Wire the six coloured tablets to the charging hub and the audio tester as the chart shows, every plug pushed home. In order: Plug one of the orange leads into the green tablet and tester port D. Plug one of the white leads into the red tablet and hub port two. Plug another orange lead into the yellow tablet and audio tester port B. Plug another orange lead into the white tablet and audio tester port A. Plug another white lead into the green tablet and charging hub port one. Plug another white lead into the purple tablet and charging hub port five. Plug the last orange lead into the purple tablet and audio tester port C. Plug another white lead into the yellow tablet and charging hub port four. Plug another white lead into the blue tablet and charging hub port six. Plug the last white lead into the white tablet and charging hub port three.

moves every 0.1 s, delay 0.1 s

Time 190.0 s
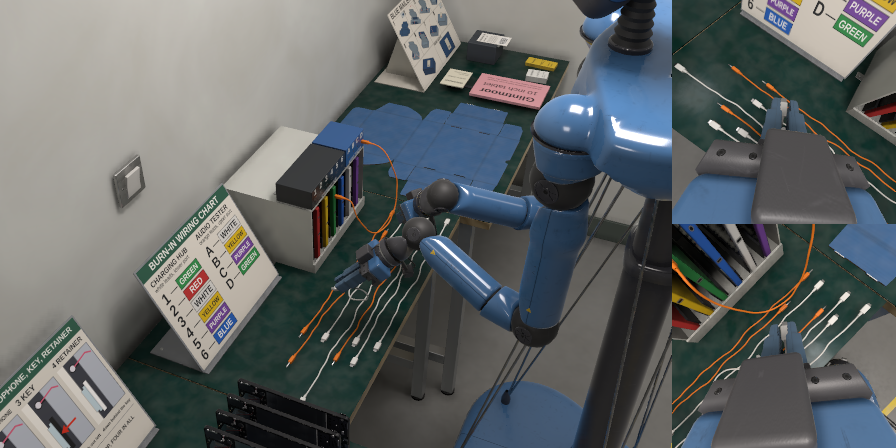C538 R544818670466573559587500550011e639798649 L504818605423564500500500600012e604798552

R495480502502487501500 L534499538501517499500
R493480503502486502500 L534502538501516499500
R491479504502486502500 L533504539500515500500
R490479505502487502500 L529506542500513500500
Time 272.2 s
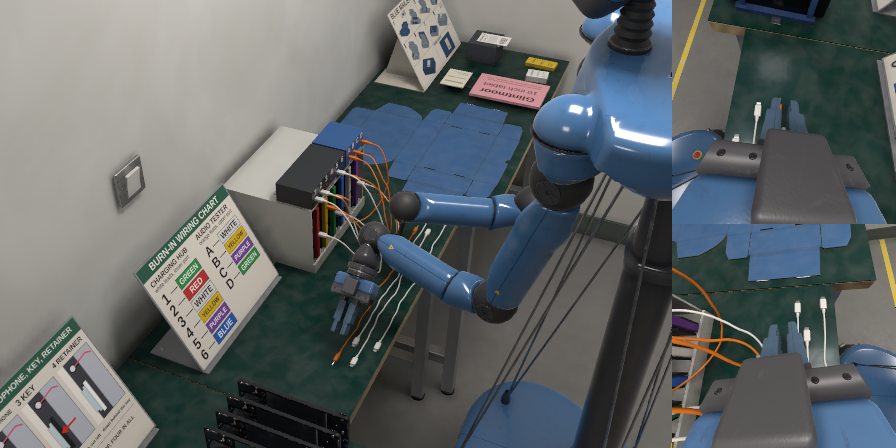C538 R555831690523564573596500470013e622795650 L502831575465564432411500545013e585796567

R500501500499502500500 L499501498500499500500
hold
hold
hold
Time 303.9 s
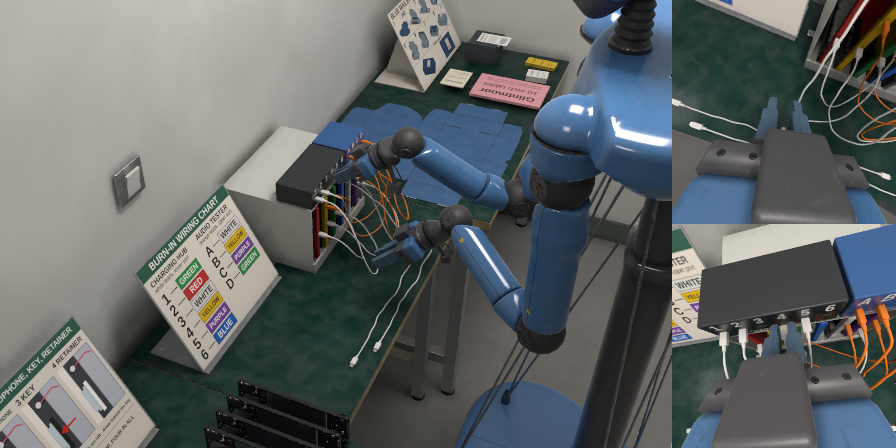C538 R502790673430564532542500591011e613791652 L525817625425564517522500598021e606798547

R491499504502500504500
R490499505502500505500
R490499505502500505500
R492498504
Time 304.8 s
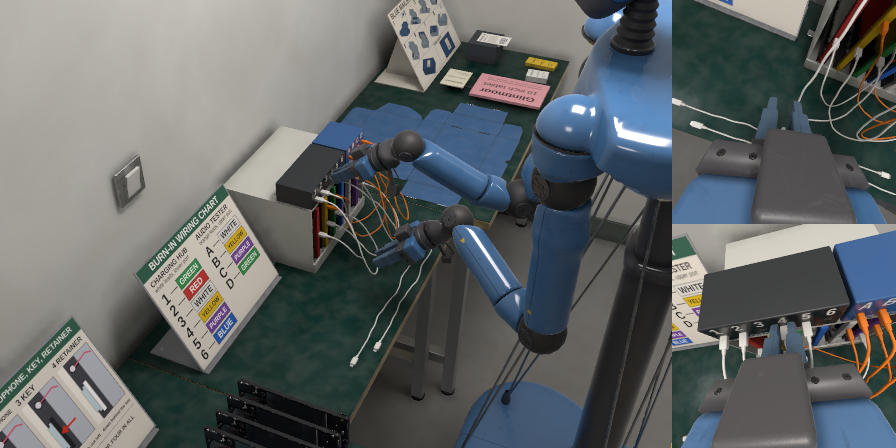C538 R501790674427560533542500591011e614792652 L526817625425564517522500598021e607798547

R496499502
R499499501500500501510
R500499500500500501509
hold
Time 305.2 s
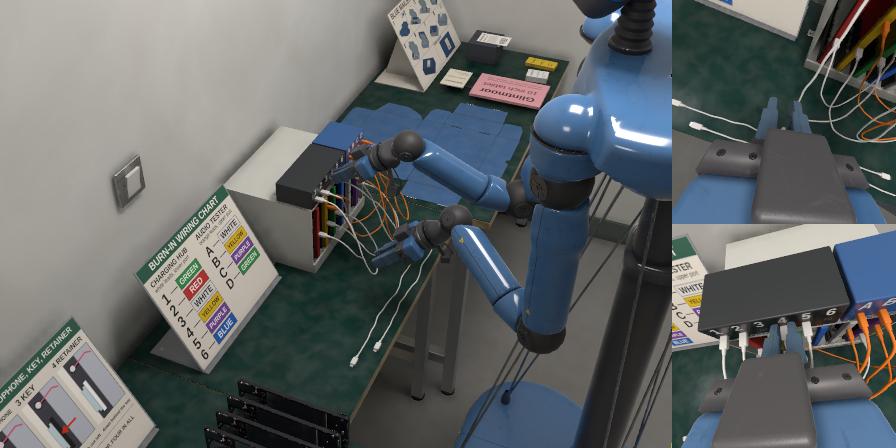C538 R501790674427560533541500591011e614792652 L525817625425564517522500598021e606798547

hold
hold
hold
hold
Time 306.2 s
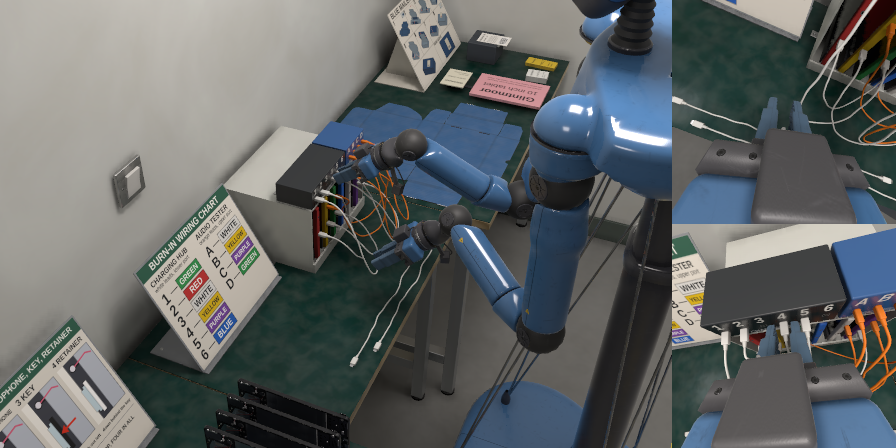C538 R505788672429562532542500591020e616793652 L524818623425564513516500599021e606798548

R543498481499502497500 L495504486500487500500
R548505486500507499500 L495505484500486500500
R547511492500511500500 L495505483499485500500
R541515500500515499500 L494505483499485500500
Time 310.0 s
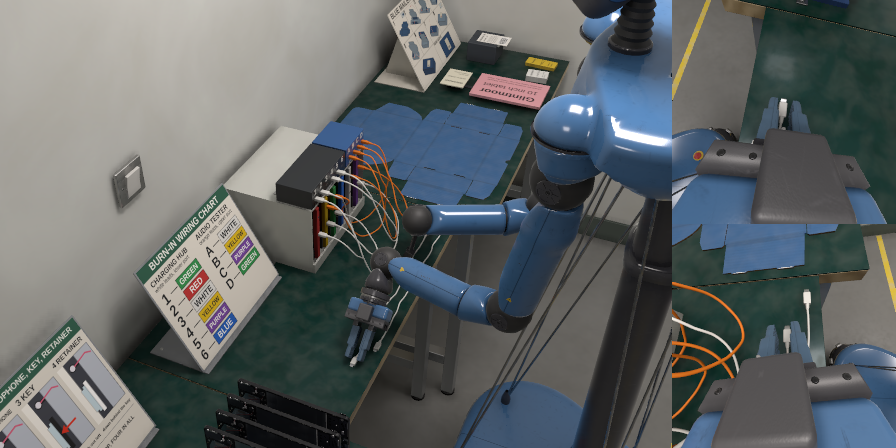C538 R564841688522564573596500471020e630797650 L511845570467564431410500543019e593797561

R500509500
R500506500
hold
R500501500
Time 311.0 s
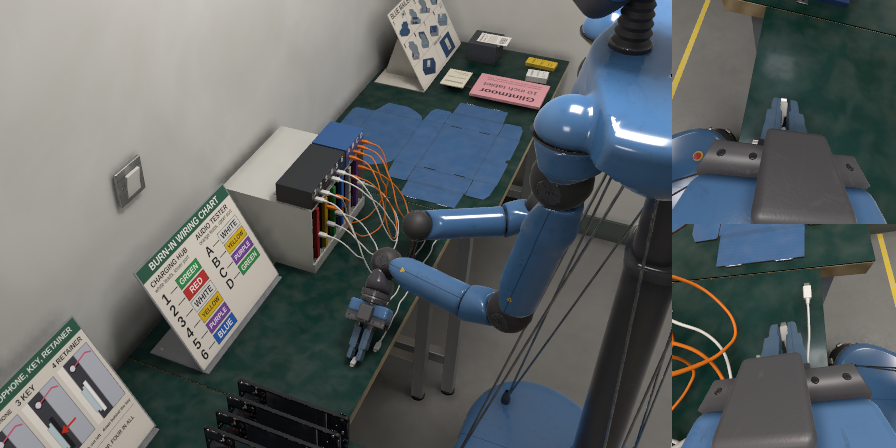C538 R564845688522564573596500471012e630797650 L511845570467564431410500543012e593798561

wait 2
R501487497500498500500 L502490501
R502473494500496500500 L505478502500502500500
R503462489500492500500 L508468504500507500500
R502458487500487500500 L511464507500512500500
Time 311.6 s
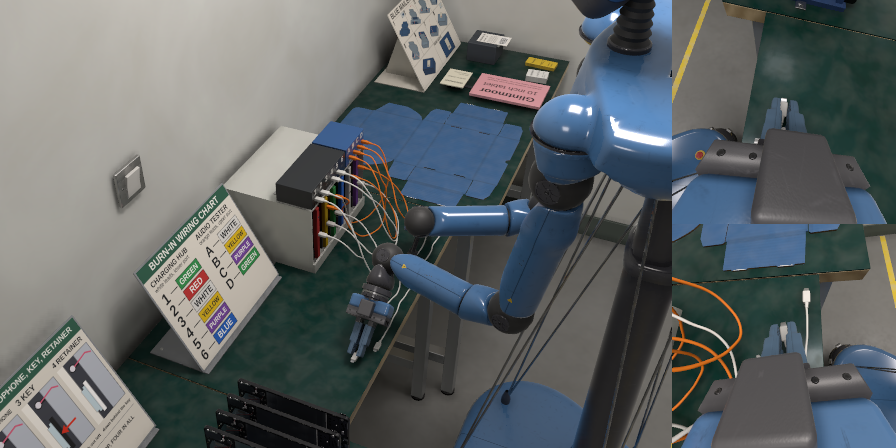C538 R564839687520565574597500474011e632797650 L512840570466565432411500545012e594798560

R500467489501483500500 L510464511499514500500
R497480492501482500500 L508466516499515500500
R493488495501482500500 L505469522500516500500
R492492496500482500500 L504473526500516500500
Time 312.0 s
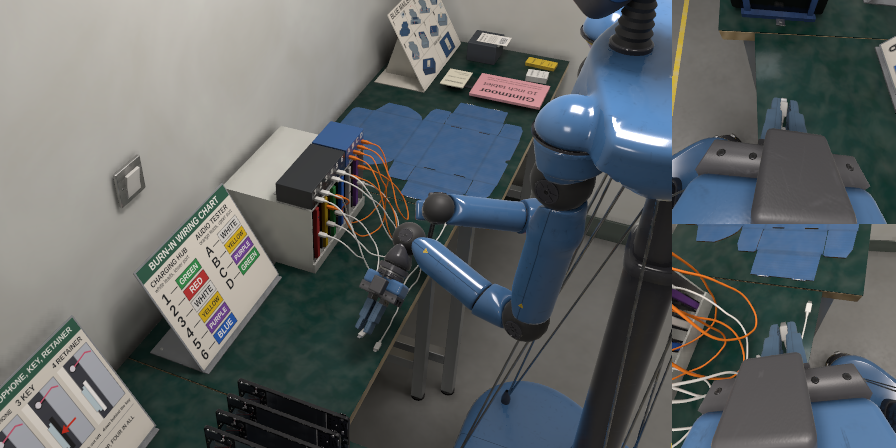C538 R564825682501564576600501498011e641798650 L516824575452564440422500562012e600798556

R492495496500482500500 L503476529499516500500
R493496496500482500500 L502477532500516500500
R493496496500481500500 L502478534500515500500
R492497497500481500500 L502479535500515500500
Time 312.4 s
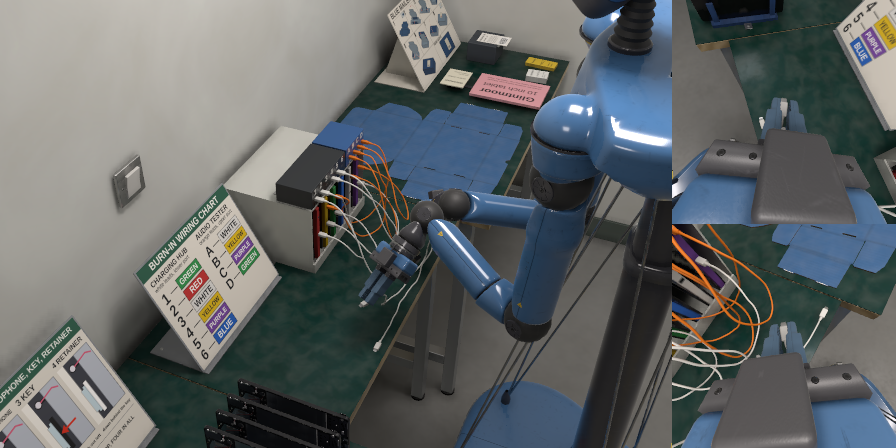C538 R560822680480564574597500526011e649798651 L517813588439564454440500580012e601798556

R492498497500482500500 L502479535500516500500
R492499497500482500500 L502481534500516500500
R492499497500482501500 L501483532500516500500
R492499497500482501500 L501485531501516500500
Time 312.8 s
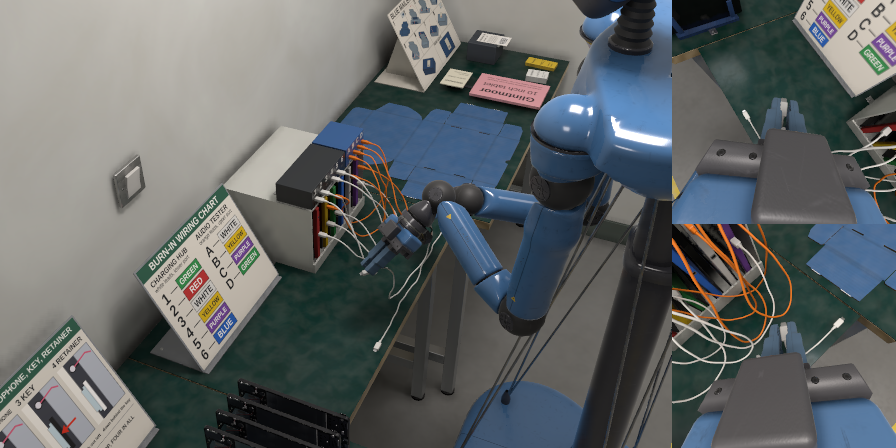C538 R557821679460565565585500552011e658798652 L518804604430564469461501592012e599798560

R491499497500482500500 L502487530501516500500
R491499497500482500500 L502489529500515500500
R490499497500482500500 L501490529500515500500
R488499498500482500500 L501491528500516500500
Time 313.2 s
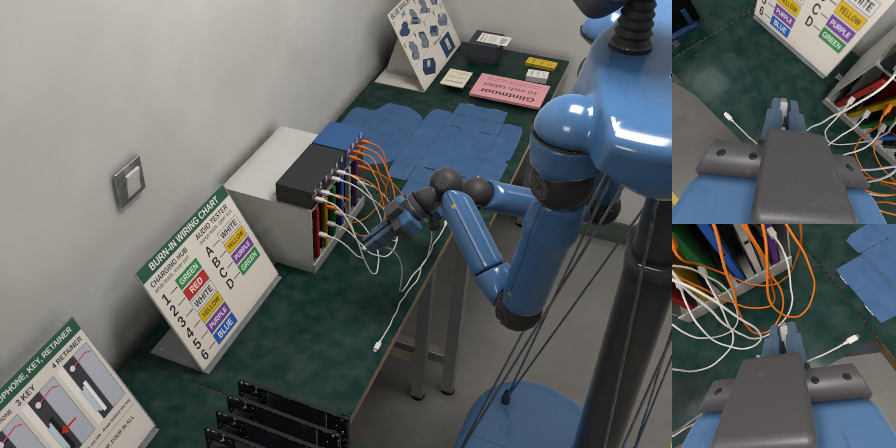C538 R552821677442565549565500576011e665797651 L519797619424564490487500599012e597798564

R485499500500482500500 L502493527500516500500
R480498503500484501500 L502494527501516500500
R470498510500490501500 L501494527501516500500
R461500516500495500500 L500494527500516500500
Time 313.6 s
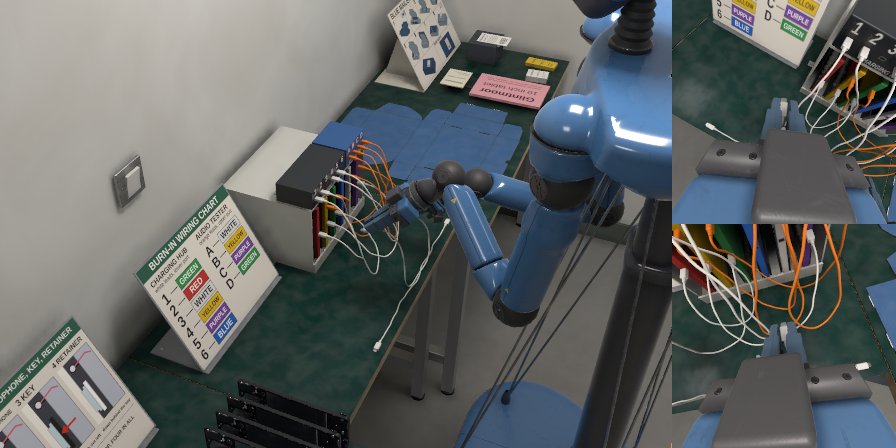C538 R546820678432564535546500589011e664797649 L520795630424565506508500600012e597797566

R456500519 L499494527500516500500
R456500519 L497493527500515500500
R458499514 L491490526500513500500
R461499508 L486488523501510500500
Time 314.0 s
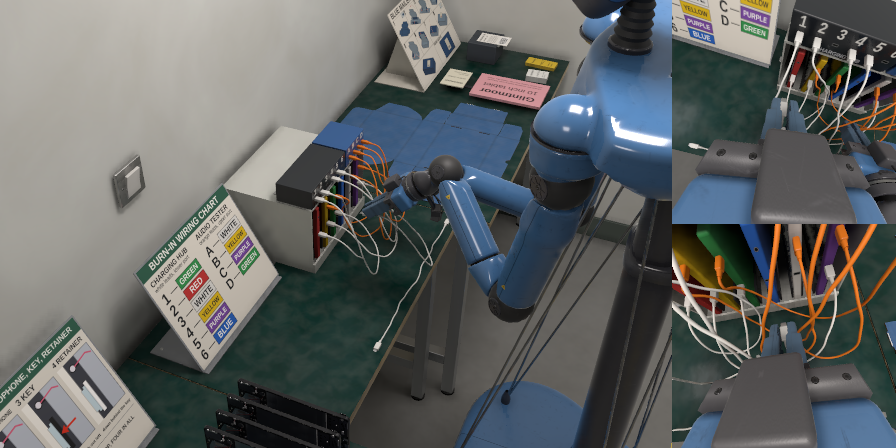C538 R527821685430564531541501591011e645798652 L519792642428564524532500595012e594797569

R468499504 L486489517501506500500
R478499502 L487492510
R488499500 L492495504
R495499500 L497497501
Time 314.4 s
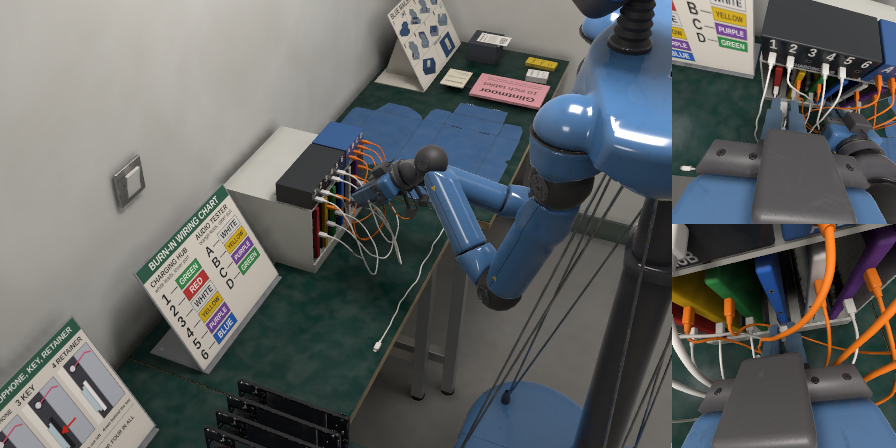C538 R512820688430564532542500591011e631797654 L513787650430564532541500591012e589794576

hold
hold
hold
L500500500
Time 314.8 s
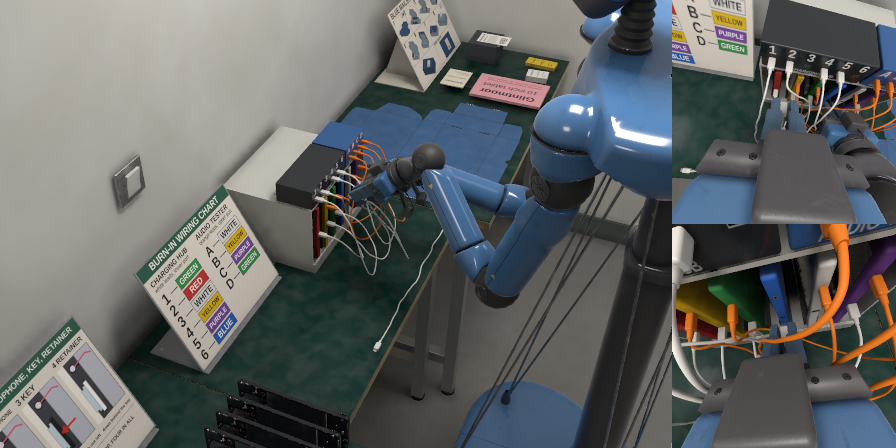C538 R511820688430564532542500591011e629797655 L512787651430564532541500591012e588794576

hold
hold
hold
hold
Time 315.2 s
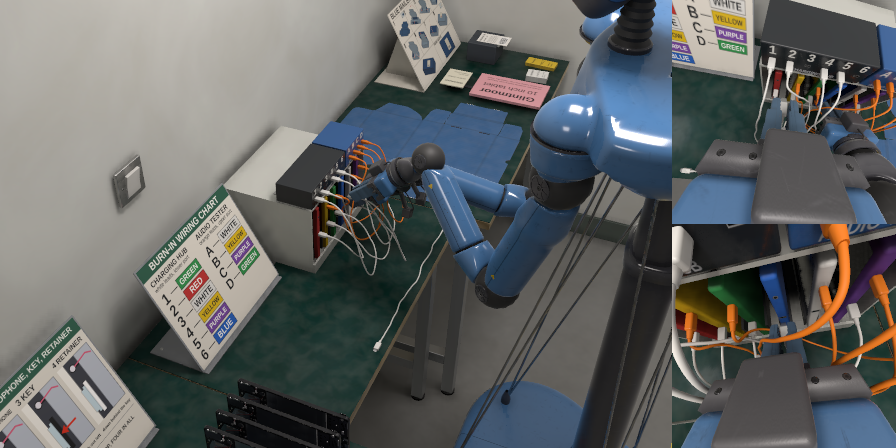C538 R511820688430564532542500591011e629797655 L512787651430564532541500591012e588794576

hold
hold
hold
hold
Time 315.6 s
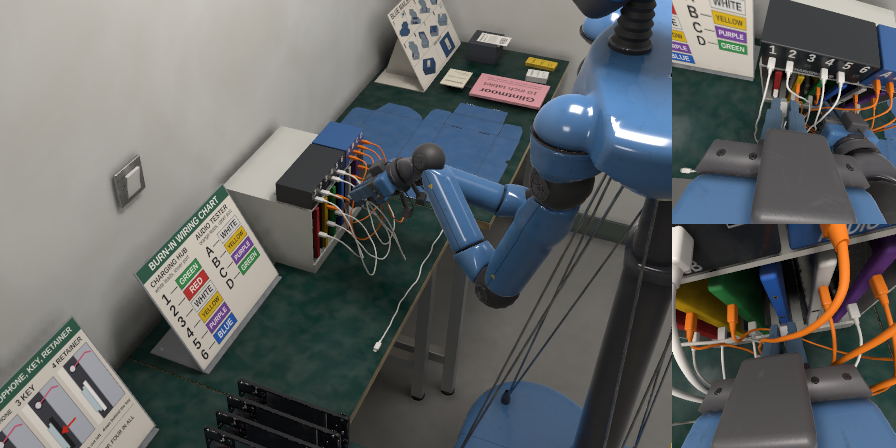C538 R511820688430564532542500591011e629797655 L512787651430564532541500591012e588794576

hold
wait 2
R496500501
R493501503
R492500504501500501500
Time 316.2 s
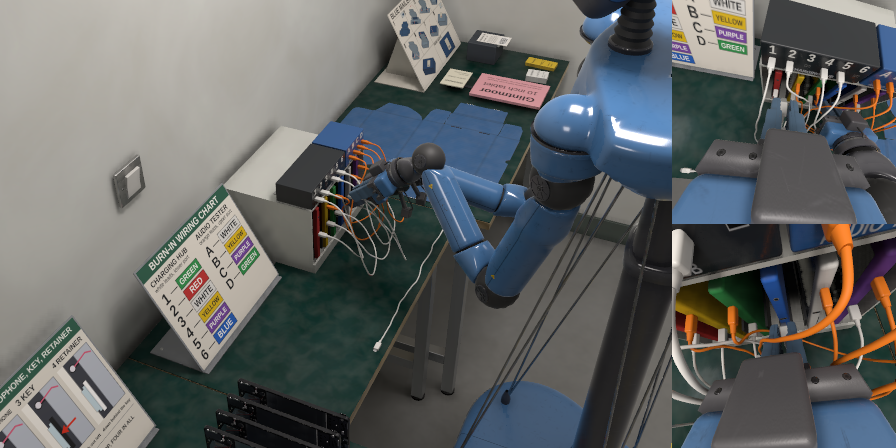C538 R510820689430564532542500591011e629796655 L512787651430564532541500591012e588794576

R494500503501500502500
R494499503501500503500
R493499503502500504500
R491499504502500505500
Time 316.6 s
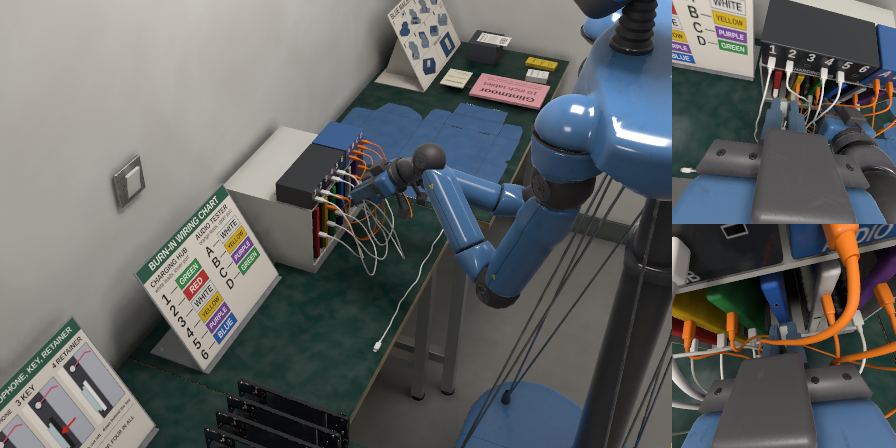C538 R508821689429562532542500591011e627796655 L512787650430564532541500591012e588794576

R491498504502500505500
R491498504
hold
hold
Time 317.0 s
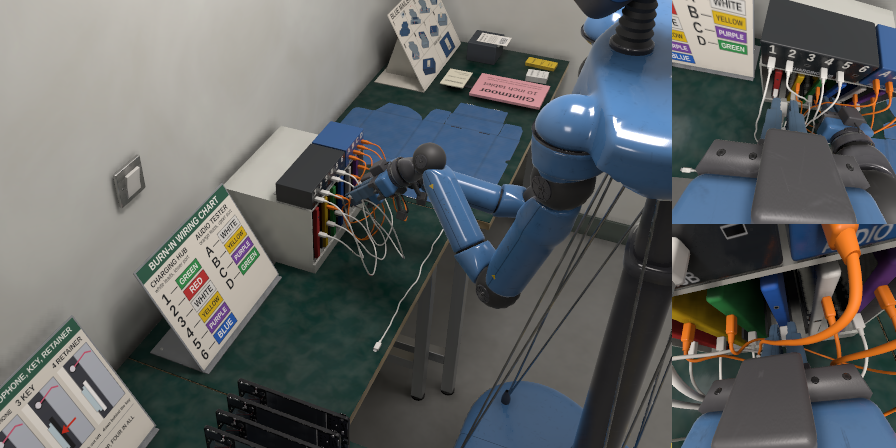C538 R507821690427560533542500591011e628796655 L512787650430564532541500591012e588794576

hold
hold
hold
hold
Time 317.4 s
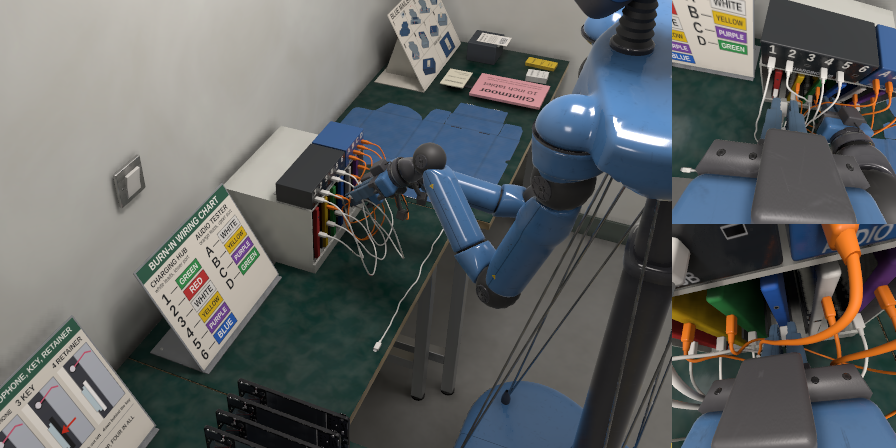C538 R507821690427560533542500591011e628796655 L512787650430564532541500591012e588794576

hold
hold
R496498501
R499498500501500501510
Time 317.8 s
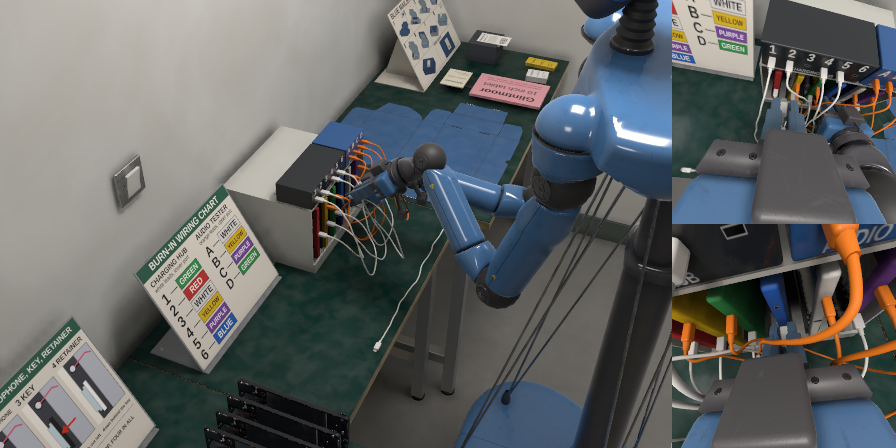C538 R507821690427560533542500591011e628796655 L512787650430564532541500591012e588794576

R500498500501500501509
hold
hold
hold
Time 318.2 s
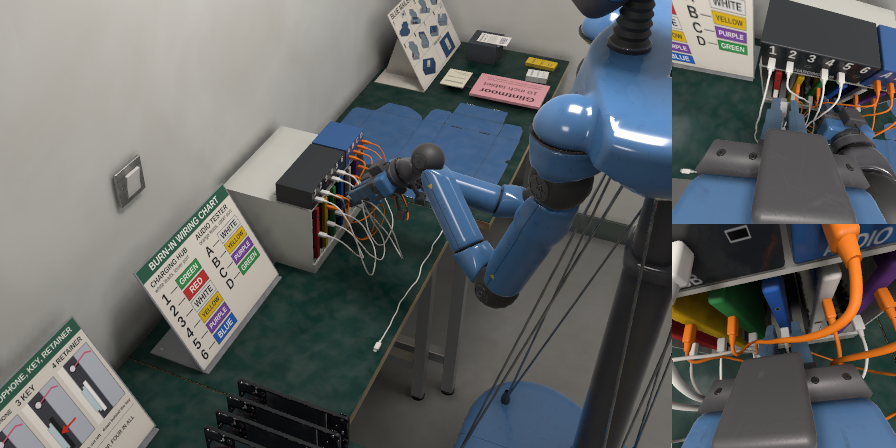C538 R507820690426559534542500591021e628796655 L512787651430564532541500591012e588794576

hold
hold
hold
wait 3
R509496495498500497500
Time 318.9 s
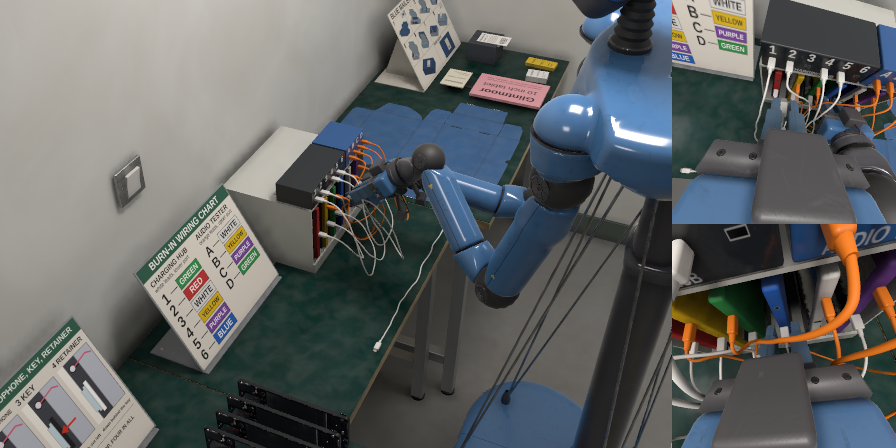C538 R507820690426558534542500591020e629796655 L512787651430564532541500591012e588794576

R520492491497500495500
R529492486498500496500
R537495482499500497500
R541498481
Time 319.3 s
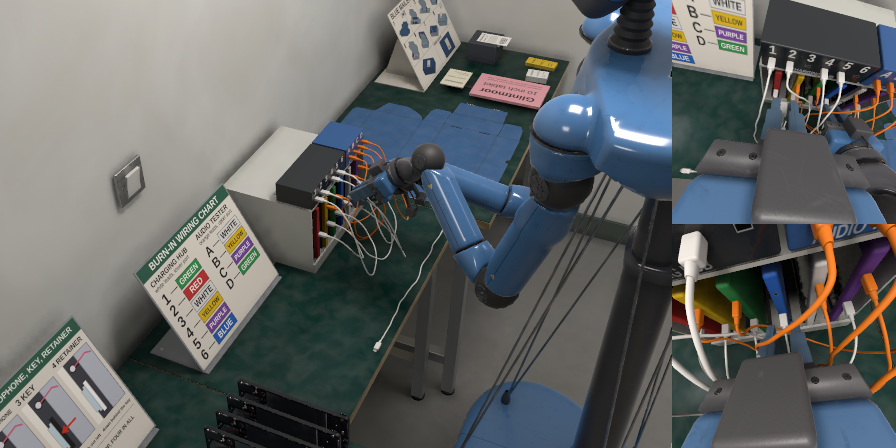C538 R515818686429563532542501591020e634797653 L512787651430564532541500591012e588794576

R543500481
R544501481
R544501485500501500500 L501500502
R542501499500503500500 L505500511
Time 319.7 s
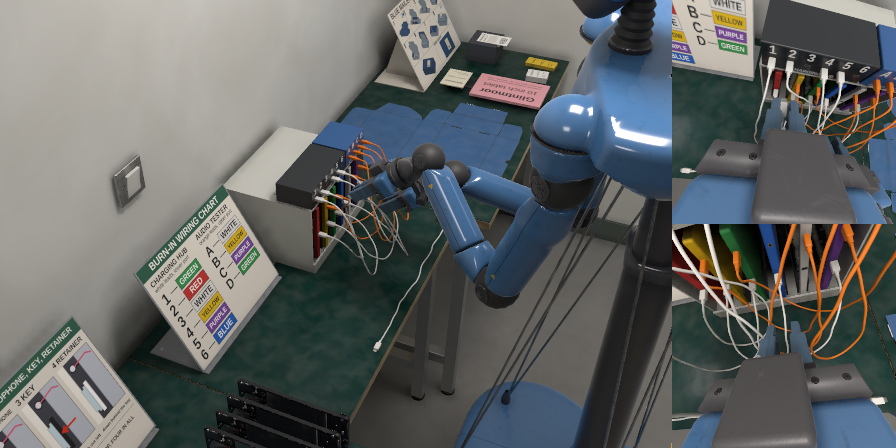C538 R534817678430564532542500591020e653798650 L512787651430564532541500591012e588794576

R540500514500505500500 L510500522
R533500528500507500500 L514500532
R524501538500508500500 L517500539
R520501541500509500500 L518500542
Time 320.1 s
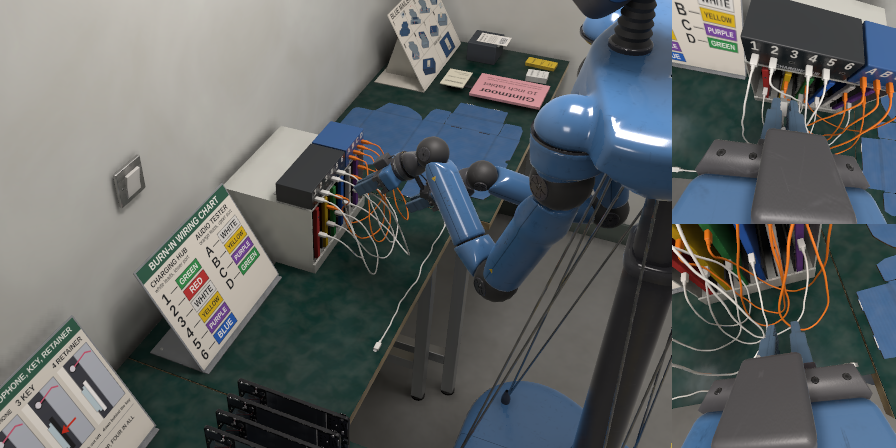C538 R552817683433564537548500588020e668796647 L516787659430564532541500591012e588793582

R518500539500508500500 L516501542
R514500531500506499500 L508503539
R510499521501505499500 L497504533
R505499510501503500500 L484505524
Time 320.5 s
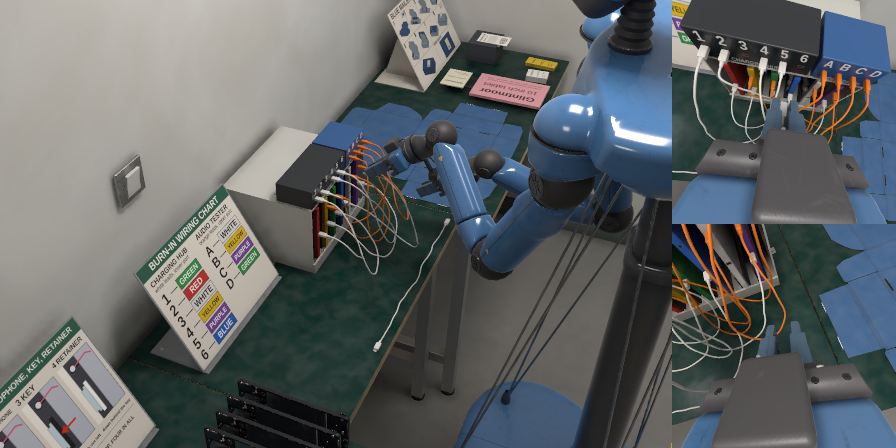C538 R559818699437565544558501582020e668796642 L522788678430564531541500591012e588787594

R502500503 L476506515
L477504509
L482501506
L490499504
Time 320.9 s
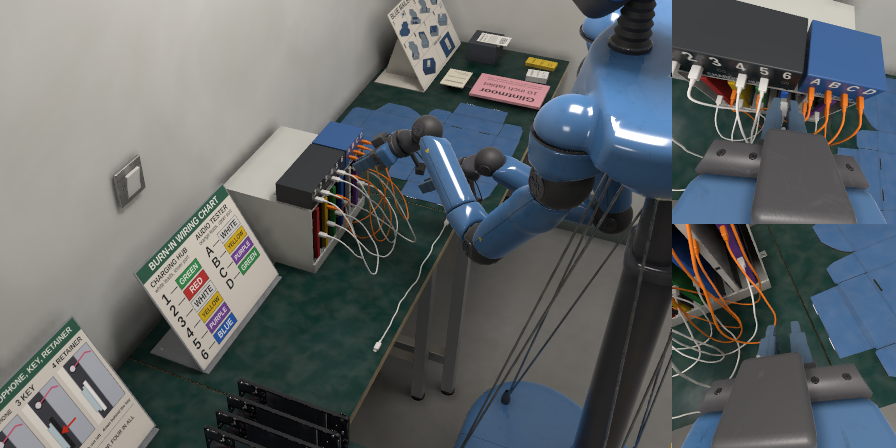C538 R561818702438564546560500580020e668796641 L513790687430564532541500591012e582782600

L496499501
L499500500
hold
hold
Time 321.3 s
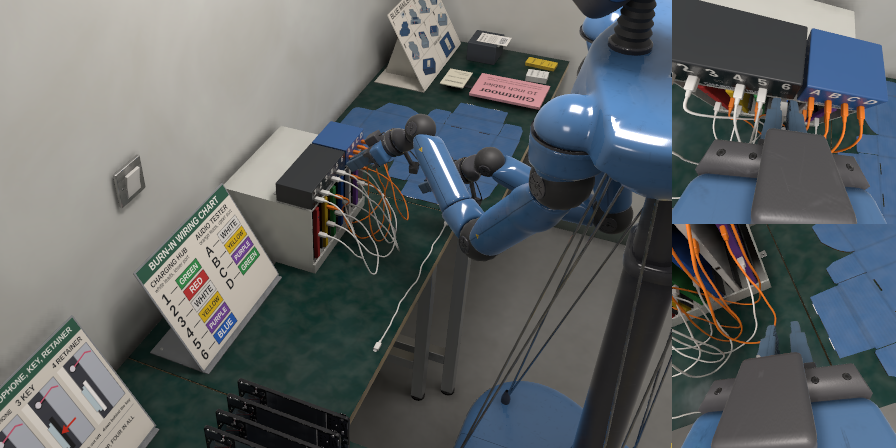C538 R561818702438564546560500580020e668796641 L511790688430564532541500591012e582782601

hold
hold
hold
hold
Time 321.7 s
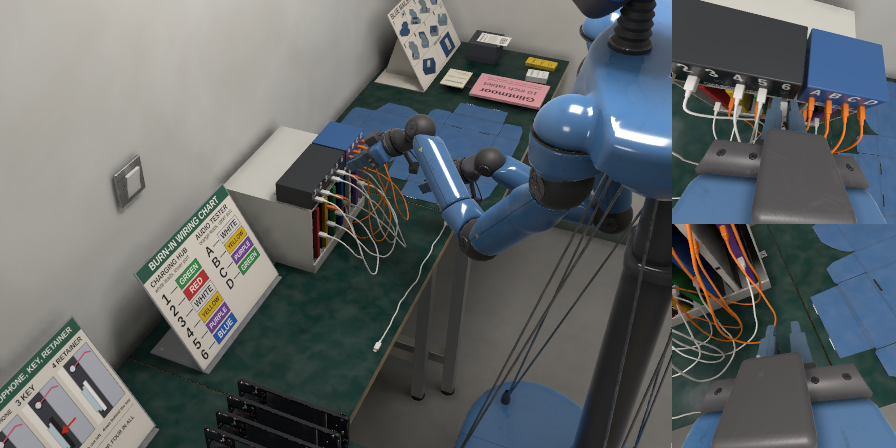C538 R561818702438564546560500580020e668796641 L511790687430564532541500591012e582782601

hold
hold
hold
hold
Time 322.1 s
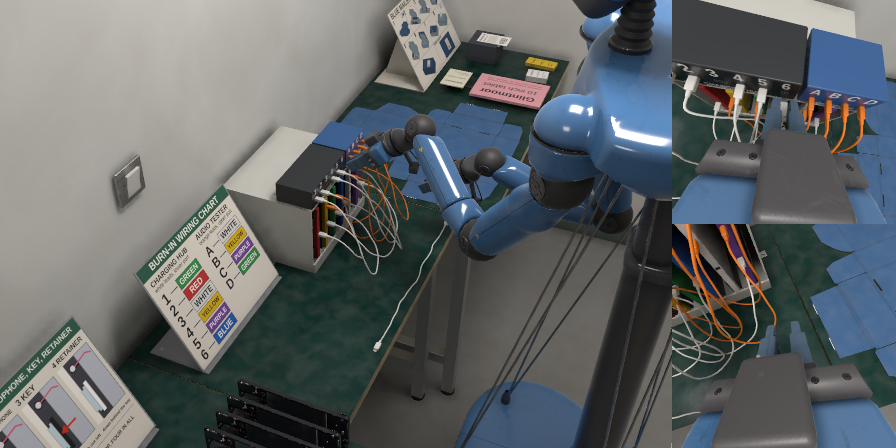C538 R561818702438564546560500580020e668796641 L511790687430564532541500591012e582782601

hold
hold
L496499501
L492499502
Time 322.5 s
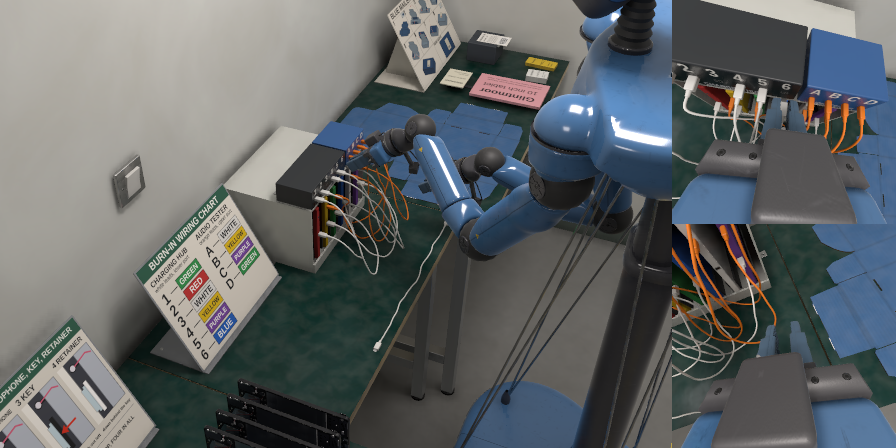C538 R561818702438564546560500580020e668796641 L511790688430564532541500591012e582782601

L491499503500500501500
L493500504501500502500
L493499503502500503500
L492499504502501504500
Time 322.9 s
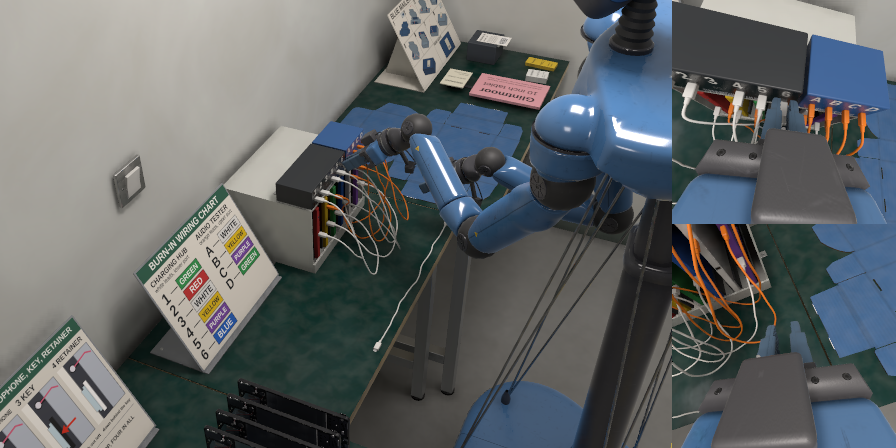C538 R561817702438564546560500580020e668796641 L508790688429563532541500591012e581781602

L490499505502500505500
L489499505503500505500
hold
hold
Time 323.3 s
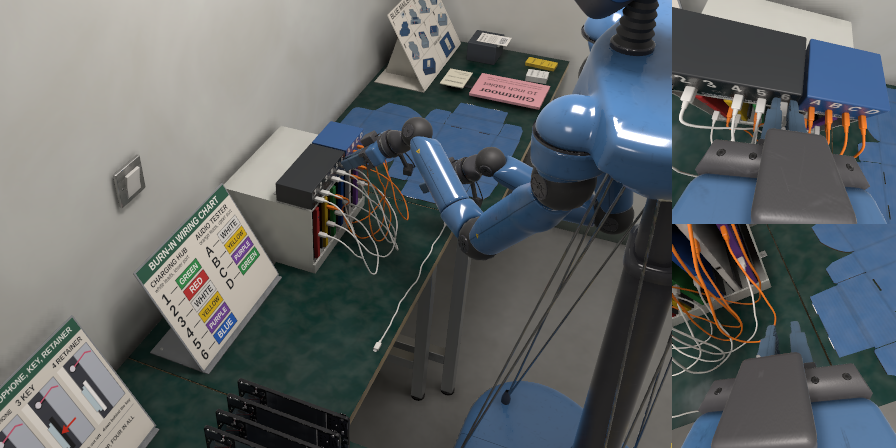C538 R561817702438564546560500580020e668796641 L507790689427560533542500591012e581781601

hold
L496498502501500502500
L499499501501500501510
L499499500501500501509
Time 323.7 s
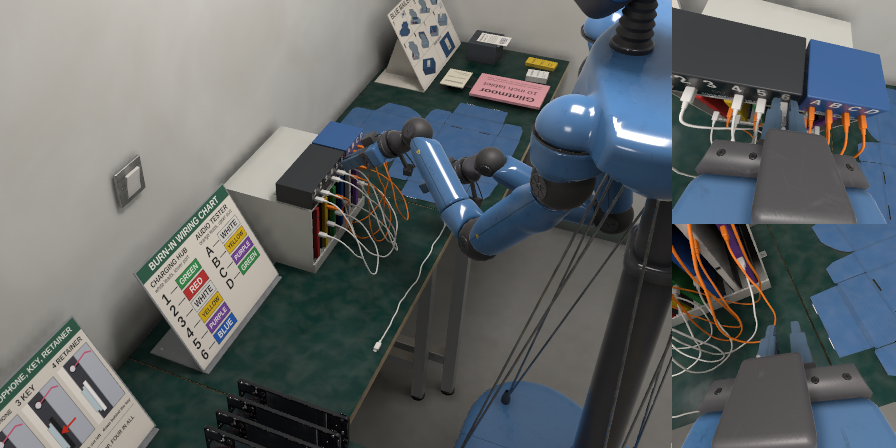C538 R561818702438564546560500580020e668796642 L507790689427560533542500591012e581782601

hold
hold
hold
hold
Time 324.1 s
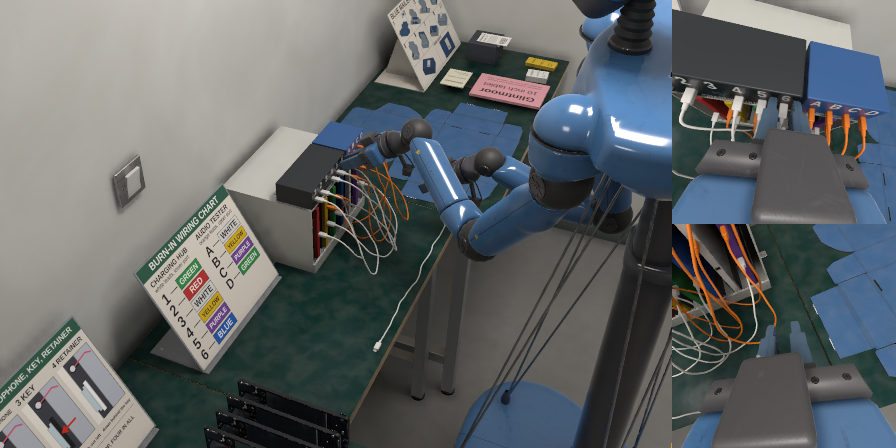C538 R561818702438564546560500580020e668796642 L507790689427559534542500591021e581782601

hold
hold
L501499500
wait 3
R501501500500503500495 L510495495498500497500
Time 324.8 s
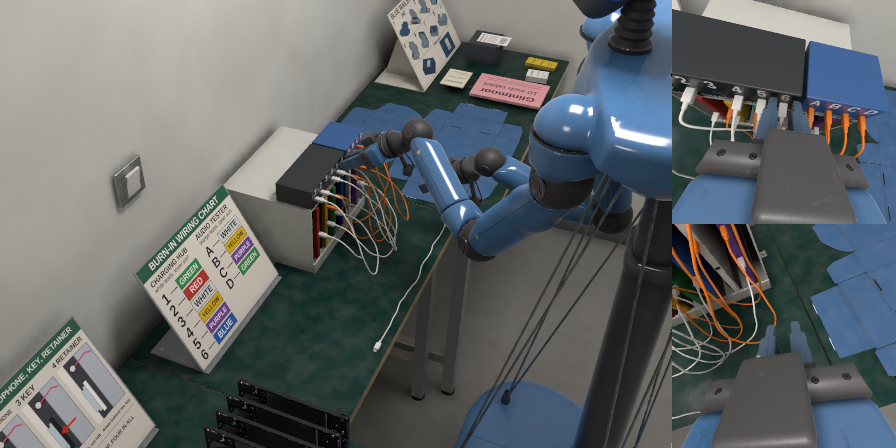C538 R561818702438564546560500580020e668796641 L507790689427559534542500591021e581782600

R502502499500506500500 L521491490497500495496
R504502499500508500500 L532493485498500496500
R505503499500511500500 L539497480499499497500
R505504499500512500500 L538502473500497499500
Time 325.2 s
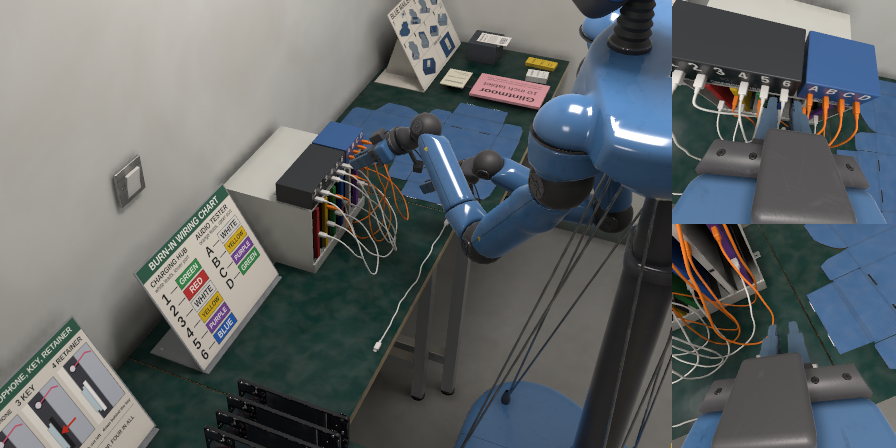C538 R562819702442564551566500575015e668796643 L515787685430564532542500591021e584784599

R505504499500512500500 L531507466500494500500
R505504499500513500500 L518511459499490500500
R505504499500513500500 L506515455499487500500
R505504499500513500500 L498517454500486500500
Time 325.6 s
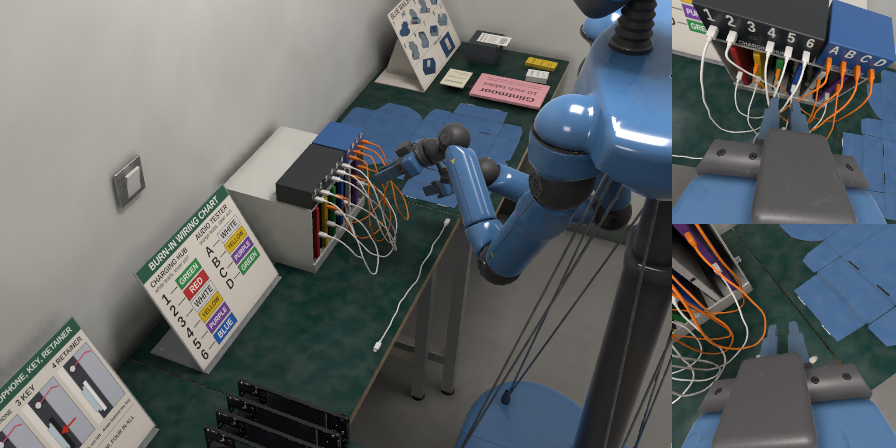C538 R564821702455564562581500559015e667796646 L529790668427564524531500595017e593792585

R505504499500513500500 L494517454500485500500
R506505499500512500500 L493517454500485500500
R506505499500512500500 L494517453499485500500
R505504499499513500500 L495516454499485500500
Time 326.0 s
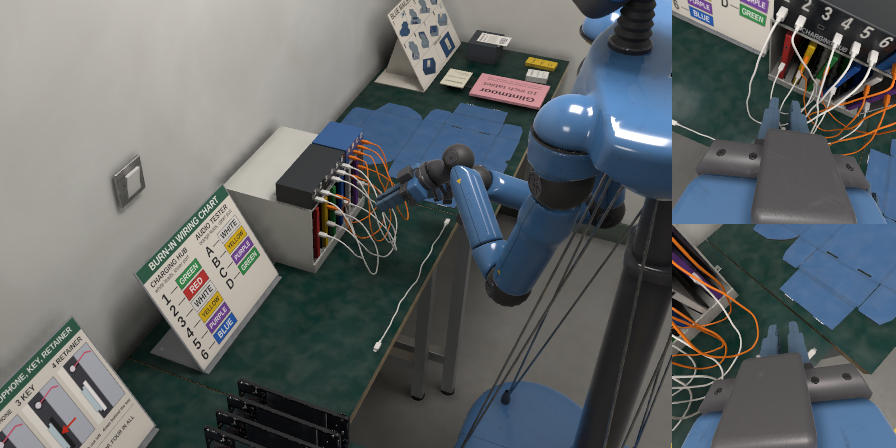C538 R567822701466564569590500544015e665797648 L527797650424564510512499599017e595795576

R505504498499513499500 L495516454500485500500
R505504498500512499500 L494517454500486500500
R506505499500512500500 L494517455500486500500
R506505499500513500500 L495517455499484500500
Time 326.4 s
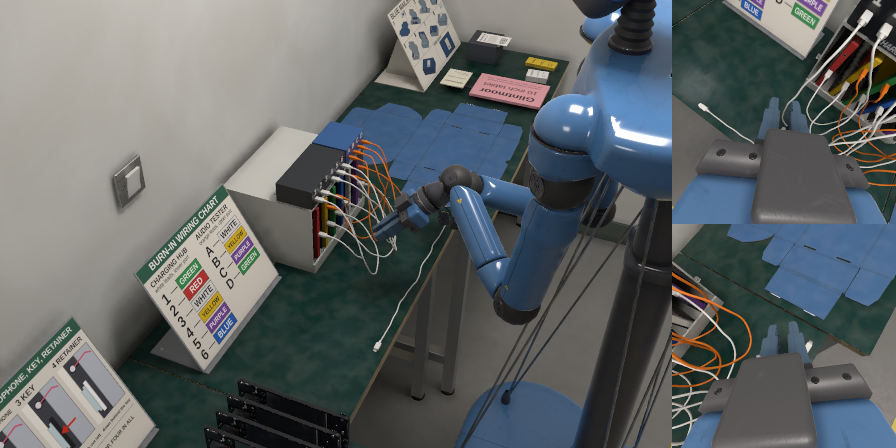C538 R569824701480564574597500526015e660798650 L525805629424564493490500600017e598797565

R506504498500513500500 L496517457499483500500
R505504499500512500500 L497518461500483500500
R505505499500512500500 L498518465500483500500
R505504499500513500500 L500517468500483500500
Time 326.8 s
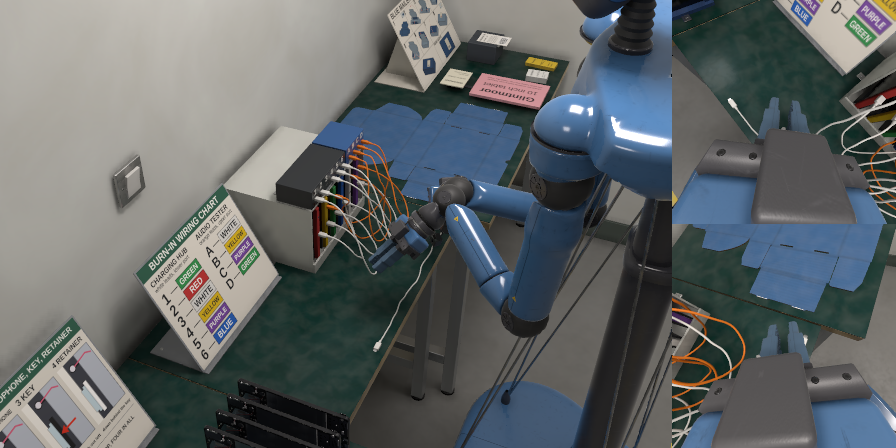C538 R572827700494564576600500507015e654798651 L523812610428564474466500594017e601798558

R506504498499513499500 L501516471500482500500
R506504498499513499500 L501516474499482500500
R506504498500513500500 L501516476499483500500
R505504499500512500500 L502516478500483500500
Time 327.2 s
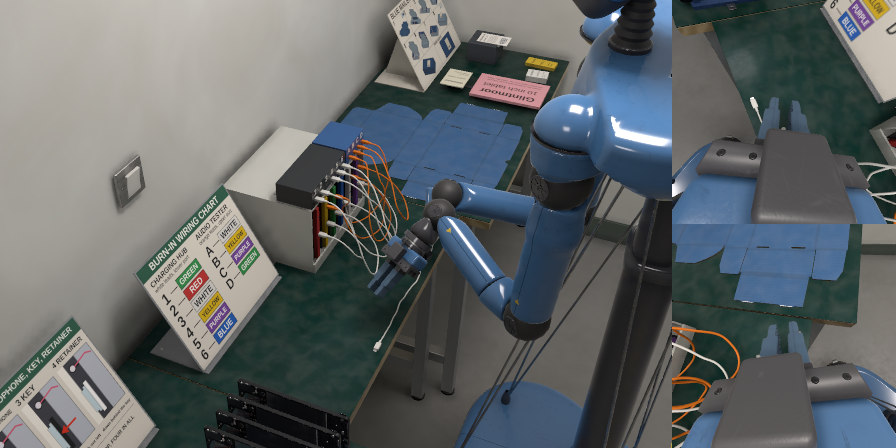C538 R574829699510565576599500487015e648799651 L523820597438564455442500581017e601798557

R505504499500512500500 L503515479500482500500
R505504498500512500500 L503515480500483500500
R505504498500510500500 L502514482500484500500
R504502499500508500500 L502511486500488499500
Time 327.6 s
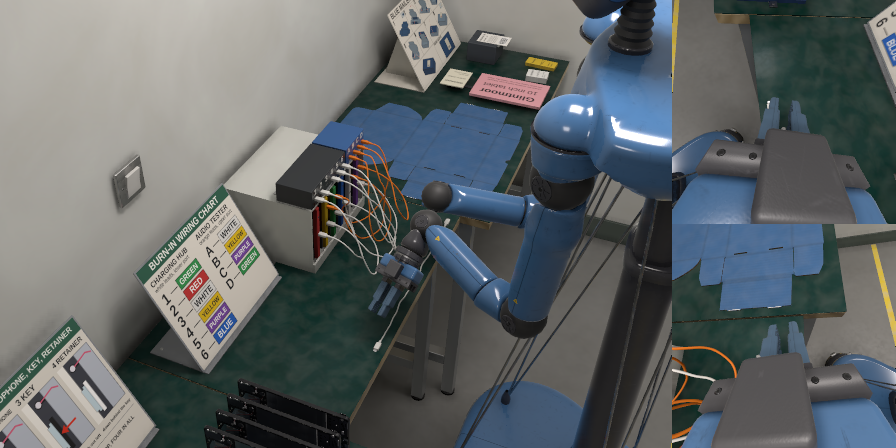C538 R576830699524564573595500468015e642798651 L524827587452564440422500563017e599798558

R502501499500505500500 L502507491500492500500
R501501499500502500500 L501503495500495500500
R501500500500501500500 L500501498
hold
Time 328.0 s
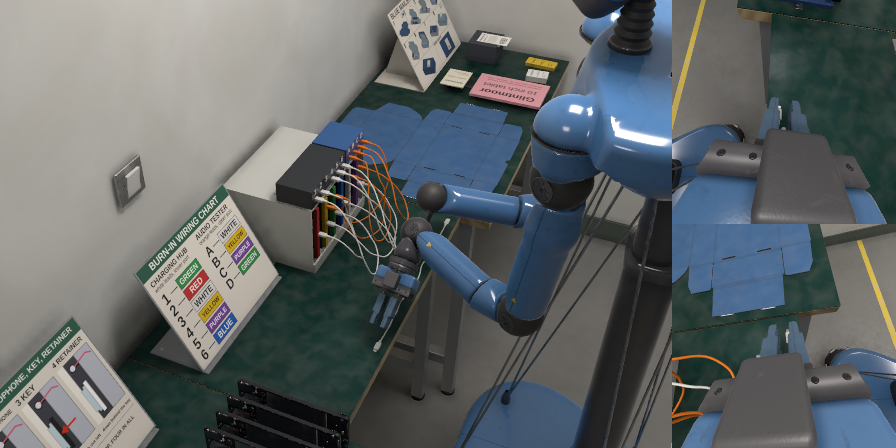C538 R577831698530564571592500461015e640798652 L525831583461564434414500551017e598798559

hold
hold
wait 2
R501509501500501500503 L500508500500500500503
R502518501 L500518499
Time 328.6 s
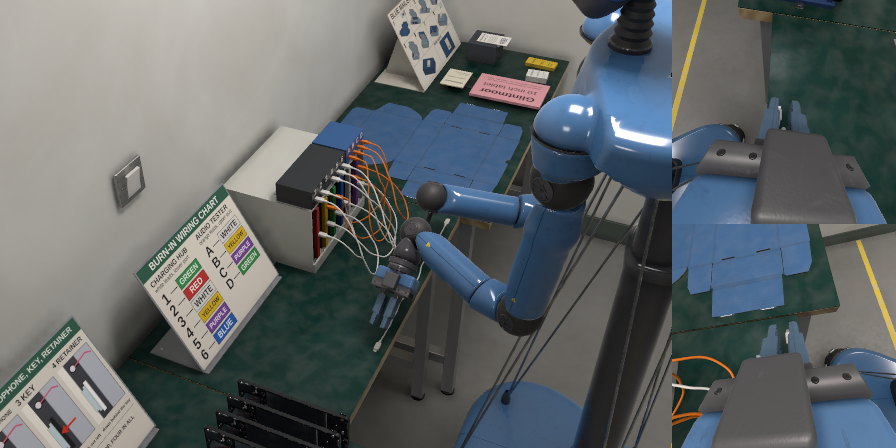C538 R578832699530564570592500460015e639798652 L525832582461564434414500551017e598798559

R502524502499501500500 L500524498
R501526502 L500526498
R501521501 L500521498
R501514500 L500514499
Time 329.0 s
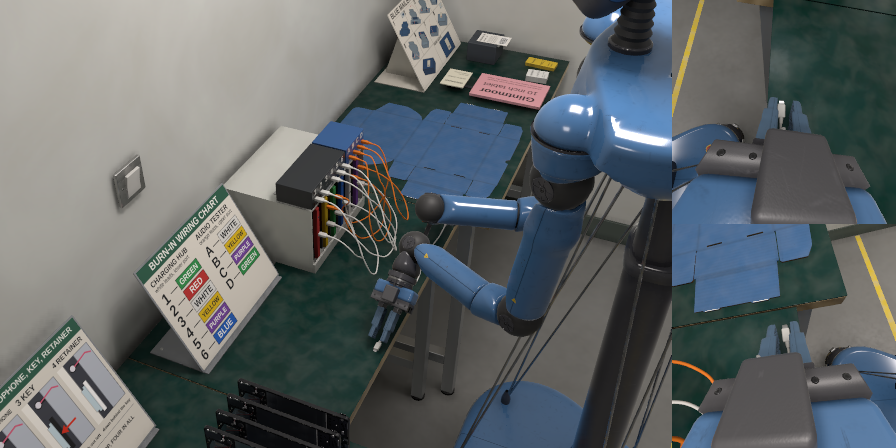C538 R578842699532565569591500458018e639798652 L524842582461564434414501551020e598798559

R500507499 L501507500501500500500
hold
R500501500500500500500
R500501500500500500482 L500501500500500500481
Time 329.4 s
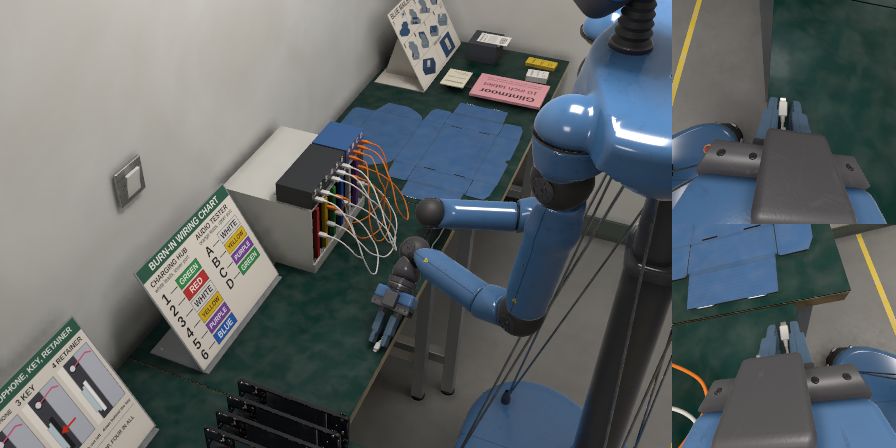C538 R578845699532564570591500458018e639798652 L525845581461564434414500551019e598798559

hold
hold
hold
hold
R499501500
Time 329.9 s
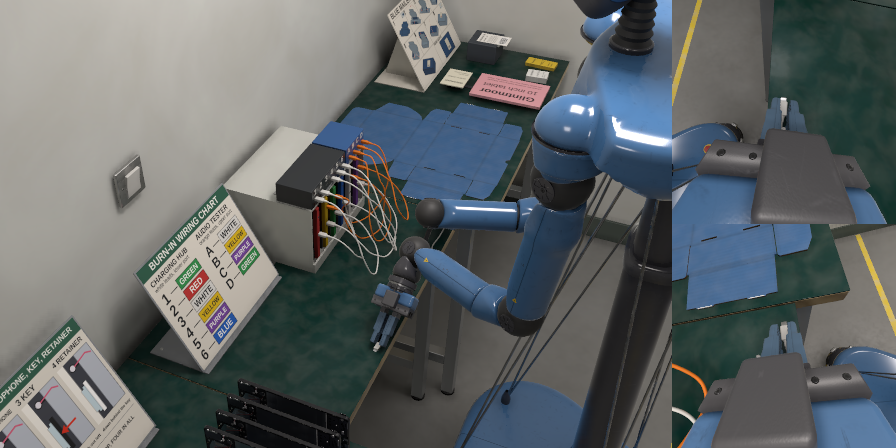C538 R579845699532564570591500458012e639798652 L525845581461564434414500551012e598798559

hold
hold
R500488497499499500500 L502490501500501500500
R501474494499496500500 L504478502500502500500
R502465491500491500500 L507469504500506500500
